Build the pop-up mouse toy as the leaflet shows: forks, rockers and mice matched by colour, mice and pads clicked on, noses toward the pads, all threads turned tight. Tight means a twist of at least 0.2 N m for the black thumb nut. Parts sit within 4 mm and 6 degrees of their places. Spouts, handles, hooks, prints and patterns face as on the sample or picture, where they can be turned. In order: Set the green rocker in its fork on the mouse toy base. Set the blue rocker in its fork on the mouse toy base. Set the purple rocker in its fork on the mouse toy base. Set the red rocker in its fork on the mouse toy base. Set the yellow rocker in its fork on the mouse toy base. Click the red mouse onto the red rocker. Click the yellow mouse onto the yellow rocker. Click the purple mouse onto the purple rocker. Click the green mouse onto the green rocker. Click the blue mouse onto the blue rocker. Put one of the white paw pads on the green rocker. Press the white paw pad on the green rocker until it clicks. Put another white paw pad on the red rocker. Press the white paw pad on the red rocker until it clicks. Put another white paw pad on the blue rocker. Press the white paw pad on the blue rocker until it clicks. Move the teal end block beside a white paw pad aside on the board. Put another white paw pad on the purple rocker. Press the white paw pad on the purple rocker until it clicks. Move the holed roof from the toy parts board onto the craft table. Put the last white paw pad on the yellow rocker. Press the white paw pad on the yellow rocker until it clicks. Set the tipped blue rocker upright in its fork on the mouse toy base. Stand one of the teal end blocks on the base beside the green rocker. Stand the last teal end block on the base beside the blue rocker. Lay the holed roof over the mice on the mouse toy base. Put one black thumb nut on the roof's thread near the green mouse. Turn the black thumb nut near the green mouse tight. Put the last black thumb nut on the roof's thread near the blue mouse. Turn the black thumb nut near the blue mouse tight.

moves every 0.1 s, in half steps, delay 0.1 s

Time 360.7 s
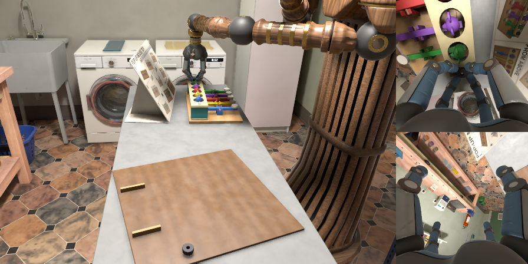C528 R447497567445582483525497403195t500390679i609500679m500609679r391500679e563491532 L496624646500600500423500437026t500523677i522496677m495477678r476505678e543546553

L504496498
L504490498500492500500t500502501i502502501m502498501r498498501
L503480496500486500500t500503501i503503502m504497501r498497501
L501466497500490500500i503503502r498497501
Re494502505 L501450497t500502501i503502502m503498501r498498501e501470502
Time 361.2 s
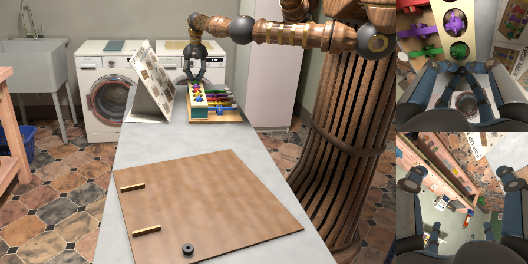C528 R447497567445582483525497403195t500390679i609500679m500609679r391500679e563491532 L496622646500600500426500433031t500525678i524498677m497475678r474502678e542546552

L504434494i502501501
L504428485t500503500i503501500m501497500r497499500
L505452469t500502500
L502482448i502500500
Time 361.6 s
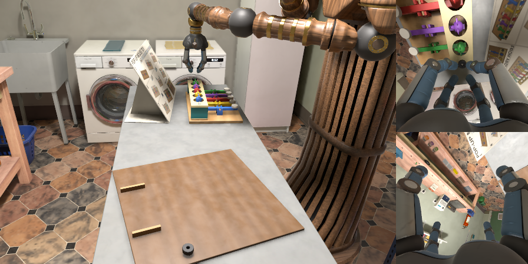C528 R447497567445582483525497403195t500390679i609500679m500609679r391500679e563491532 L496609645500600500427500431035t500528679i527500679m500472679r473500679e542538550

L501498427500498500500e469494420
L500502407e467492401
L501504385e468498376
L501506367499498498500i501500500e473500367
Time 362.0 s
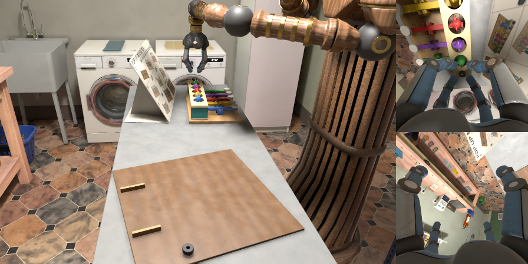C528 R447497567445582483525497403195t500390679i609500679m500609679r391500679e563491532 L496608629499600500428500431039t500529679i529500679m500470678r471500678e535535532

L500506354e482500358
L500506350499498498500e492502356
L501506347e502504358
L502508349499498498500e512504362
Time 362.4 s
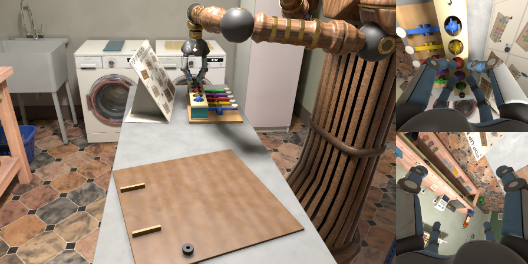C528 R447497567445582483525497403195t500390679i609500679m500609679r391500679e563491533 L496609599499600500429500430039t500529679i529500679m500470678r471500678e531534500

L502508349498496496500e522508364
L502508349e531506368
L500508350499498498500e540502373
L500508350e547506379
